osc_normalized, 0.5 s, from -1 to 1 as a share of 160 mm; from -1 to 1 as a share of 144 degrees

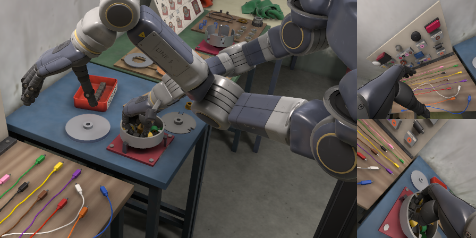R 476 -198 65, -4 -11 -99, 95 -32 0, 11, tips 15 28 124, 15 65 125, 7 43 74, -10 40 66, -21 39 60. L 590 66 337, 0 0 -100, -100 0 0, 96, tips 15 12 123, 21 -106 124, 4 -106 125, -13 -107 122, -28 -104 102. Base. Camera 351 742 803, 1 -81 -58, -99 -8 9

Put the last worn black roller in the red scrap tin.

[0.003, -0.002, -0.011, 0.000, 0.000, 0.000, 0.94, 0.000, 0.030, -0.008, 0.005, -0.029, -0.005, 0.000, 0.000, 0.000, 0.000, 0.000, 0.000, -0.001, 0.005, -0.001, 0.000, 0.000, 0.000, 0.000, 0.000, 0.000, -1.00, 0.000, 0.000, 0.000, 0.000, 0.000, 0.000, 0.000, 0.000, 0.000, 0.000, 0.000, 0.000, 0.000, 0.000, 0.000, 0.000, 0.000, 0.000]
